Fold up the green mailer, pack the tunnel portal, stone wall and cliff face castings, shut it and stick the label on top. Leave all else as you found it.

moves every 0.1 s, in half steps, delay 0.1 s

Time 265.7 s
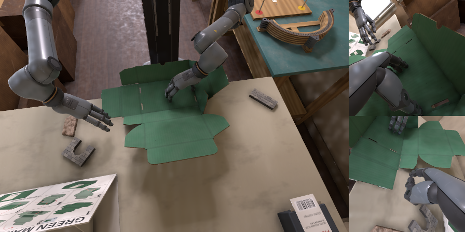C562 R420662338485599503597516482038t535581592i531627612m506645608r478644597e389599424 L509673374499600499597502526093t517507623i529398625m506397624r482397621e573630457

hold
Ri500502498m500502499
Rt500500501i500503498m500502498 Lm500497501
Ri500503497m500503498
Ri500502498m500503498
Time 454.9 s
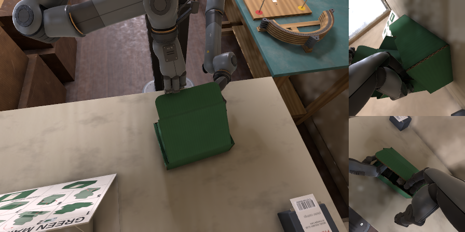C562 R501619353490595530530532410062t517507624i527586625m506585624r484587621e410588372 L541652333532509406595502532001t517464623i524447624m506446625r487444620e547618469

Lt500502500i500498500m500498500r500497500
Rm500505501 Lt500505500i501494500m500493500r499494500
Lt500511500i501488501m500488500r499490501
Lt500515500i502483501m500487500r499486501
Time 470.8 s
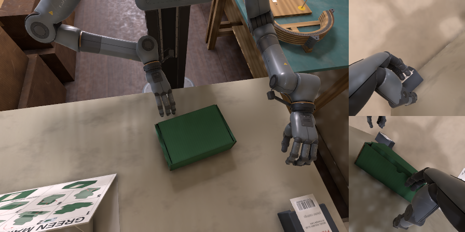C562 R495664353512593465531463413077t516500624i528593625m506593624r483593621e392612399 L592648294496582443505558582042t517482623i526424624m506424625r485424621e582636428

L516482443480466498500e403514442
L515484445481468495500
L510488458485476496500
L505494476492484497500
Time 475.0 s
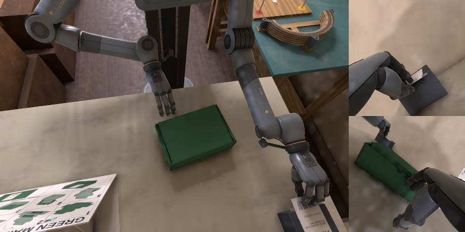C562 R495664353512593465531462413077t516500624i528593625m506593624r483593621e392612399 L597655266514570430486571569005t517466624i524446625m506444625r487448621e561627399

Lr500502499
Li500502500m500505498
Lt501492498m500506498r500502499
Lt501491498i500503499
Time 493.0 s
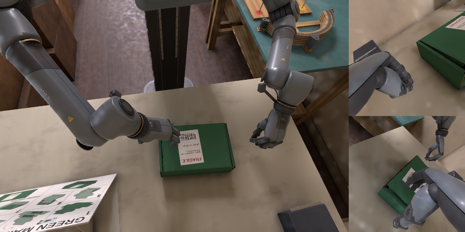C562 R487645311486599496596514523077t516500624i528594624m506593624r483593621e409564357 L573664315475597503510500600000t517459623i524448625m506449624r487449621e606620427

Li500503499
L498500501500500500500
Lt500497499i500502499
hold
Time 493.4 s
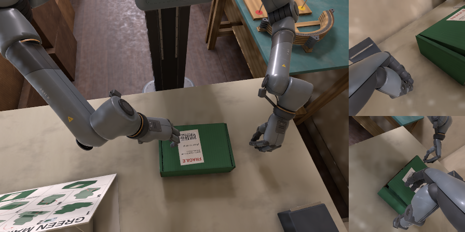C562 R487644311486599496596514523077t516500624i528594624m506593624r483593621e409564357 L574667315474597503511500599000t517460623i524449625m506449624r487449621e605621426

L491500500
L444500496
L390498494
L364496490t501497499i500503499
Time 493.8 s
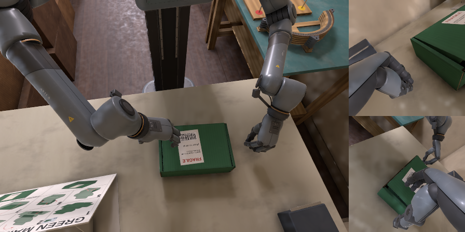C562 R487645311486599497596514523077t516500624i528594624m506593624r483593621e409564357 L566668314474597503511500599000t516460623i524448625m506449624r487449621e603622426

L372498491
L421500495
L476494500
L516470502
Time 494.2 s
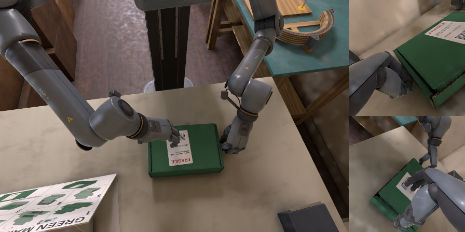C562 R487645311486599497596514523077t516500624i528594624m506593624r483593621e409564357 L544667313475597503511500599000t517460623i524449624m506450624r487449621e593628420

L534444503
L529426502
L513418501i500502499
L500426500
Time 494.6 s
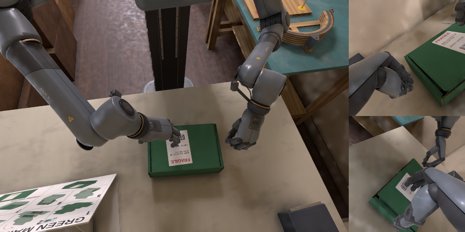C562 R487645311486599497596514523077t516500624i528594624m506593624r483593621e409564357 L550654313474597503511500599000t517460623i524449624m506450624r487449621e597625420

L491444500
L493470499
hold
hold
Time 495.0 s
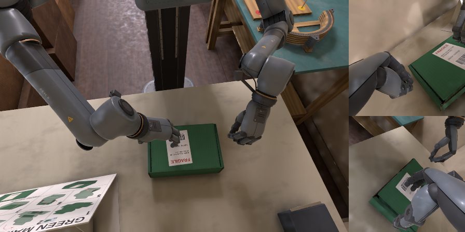C562 R487645311486599497596514523077t516500624i528594624m506593624r483593621e409564357 L548644313475597503511500599000t517460623i524448624m506450624r487449621e599622416

hold
R504500509500516500500
R508502518500532500500
R510504522500538500500
R510506522499538498500
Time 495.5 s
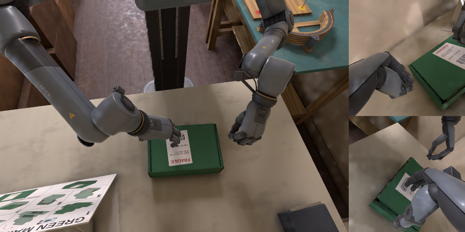C562 R488645313486599498598514512077t516500624i528594624m506593624r483593621e407563358 L548644313474597503511500599000t517460623i524448624m506450624r487449621e599622416

R511508519499534498500
R511510515502528499500
R508514508502518499500
R506520504
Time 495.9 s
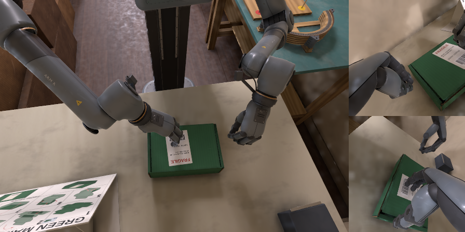C562 R490647317486599502598514486077t516500624i528594624m506593624r483593621e406560360 L548644313474597503511500599000t517460623i524448624m506450624r487449621e599622416

R503522503
R500522500
R500514500
hold
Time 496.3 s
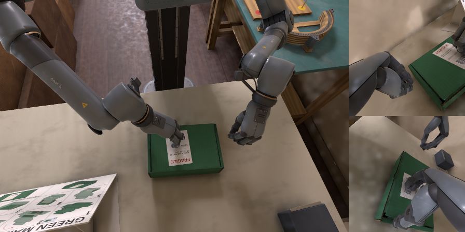C562 R491651317487599503598514483077t516500624i528594624m506593624r483593621e407562359 L548644313474597503511500599000t517460623i524448624m506450624r487449621e599622416

Ri500499500
hold
R500502500
R498508501i500500501
R498514501
R498514501
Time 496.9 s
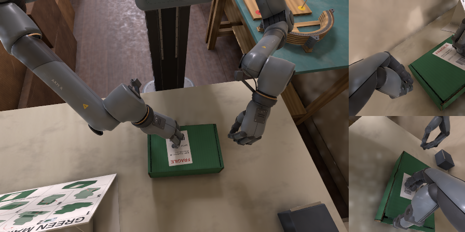C562 R491652318487599503598513483077t516500624i528593625m506593624r483593621e407562359 L548644313474597503511500599000t517460623i524448624m506450624r487449621e599622416

R498510501
hold
R498504501i500500499
hold
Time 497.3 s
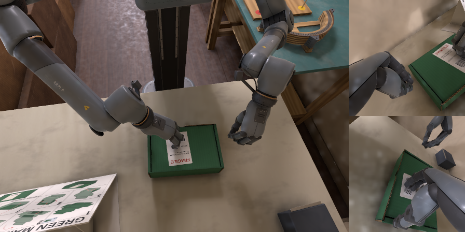C562 R491654318487599502598513483077t516500624i528593625m506593624r483593621e407563359 L548644313474597503511500599000t517460623i524448624m506450624r487449621e599622416

hold
R515490504m500500501
R531480511
R535492511
R531512511
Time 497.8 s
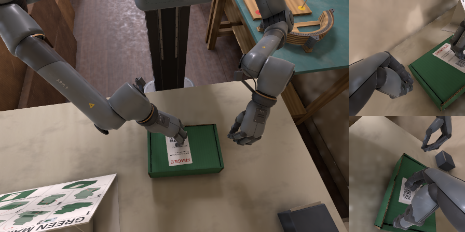C562 R495652319487599502598513483077t516500624i528593624m506594625r483593621e408562358 L548644313475597503511500599000t517460623i524448624m506450624r487449621e599622416

R516514506
R504506500
R499492494
R502480480
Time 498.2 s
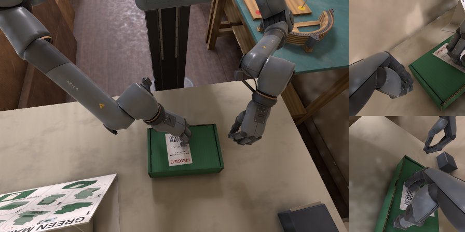C562 R498654320487599503598514484077t516500624i528593624m506593625r483593621e411562356 L548644313474597503511500599000t517460623i524448624m506450624r487449621e599622416

R506482445
R509496422
R507512436
R503520466
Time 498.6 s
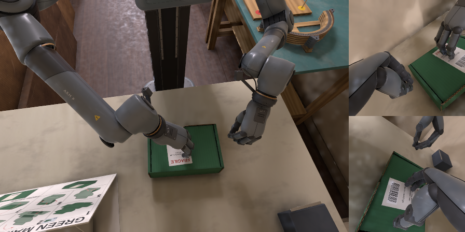C562 R500651308487599503598514483077t516500624i528593624m506593625r483593621e415565354 L548644313474597503511500599000t517460623i524448624m506450624r487449621e599622416

R501514488
R497504499m500501500
R488494499
R477484497
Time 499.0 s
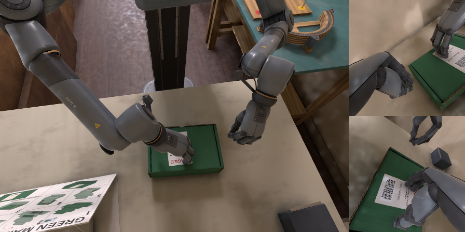C562 R499653305487599503598513483077t516500624i528593624m506594625r483593621e417568353 L548644313474597503511500599000t517460623i524448624m506450624r487449621e599622416

R456486493
R438498492
R453512497
R480518500
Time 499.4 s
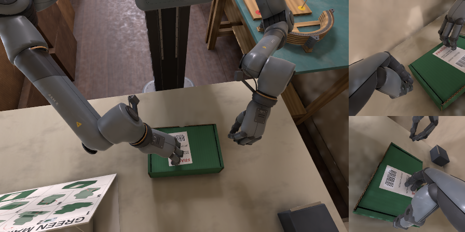C562 R489652303487599502598514483077t516500624i528593624m506594625r483593621e412566356 L548644313474597503511500599000t517460623i524448624m506450624r487449621e599622416

R497514499
hold
Rm500501500
Rm500502500
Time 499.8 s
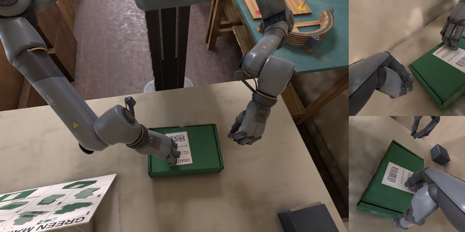C562 R488653304487599502598513484076t516500624i528593624m506592624r483593621e410568357 L548644313474597503511500599000t517460623i524448624m506450624r487449621e599622416

hold
hold
R500476500t500498500i500502500m500504500r500502500e500476500 L505492511498502496500i500502500m500499500r500499500e501500502
R499446503t500497500i500503500m500506500r500503500e492460506 L510484524499504492500t500508502i501491502m500489502r499489503e517492514
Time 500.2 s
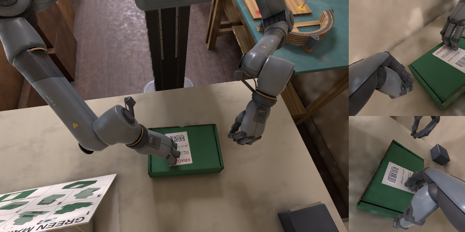C562 R488653304487599503598513484077t516500624i528593624m506593624r483594621e410568357 L548644313475597503511500599000t517460623i524448624m506450624r487449621e599622416

R489434516499506498500m500504500 L514476533498504490500t500528503i502475503m500471503r498472503e526486519
R475440533498510496500m500501500 L517472538498504490500t500541501i504459500m500461501r497463501
R453446553497516493500 L515472539500504489500t500534499m500471499
R439454570497522488500m500499500 L513474536500504489500t500519497i502480497m500484498
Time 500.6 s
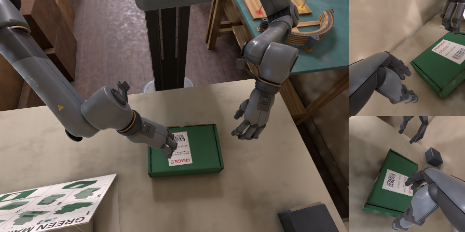C562 R485640308489599502597511478084t516497624i528596624m506598624r483596621e405559361 L552639320482598502514501599058t517491626i527416627m506416627r484417624e603620420

R432462580498526486500 L514476531500504489500m500491498r499490498
R436468578498524486500 L513480529499504492500
R459482551498514490500 L508488518500502496500
R485494520499506498500
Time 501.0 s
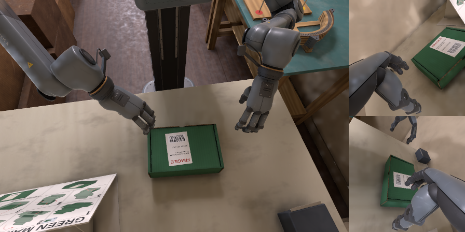C562 R471632324500600500592500461083t516497624i528596624m506597624r483596621e387551382 L555634327489599501517500599082t517502623i528404625m506404625r483404621e607618424

L501500497
hold
R500500500502500499500
R499498503
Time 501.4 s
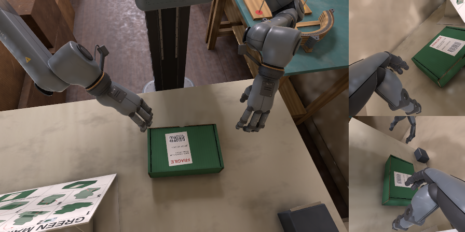C562 R470632325499600500591500460083t516497624i528596624m506597624r483596621e385550386 L555634327489599502517500599083t517503623i528404625m506403624r483403621e607617425

hold
hold
hold
hold
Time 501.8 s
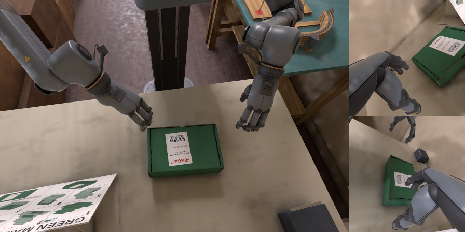C562 R470632325500600500591500460083t516497624i528596624m506597624r483596621e385550386 L555634327489599502517500599083t517503623i528404625m506403624r483403621e607617425

hold
hold
hold
hold
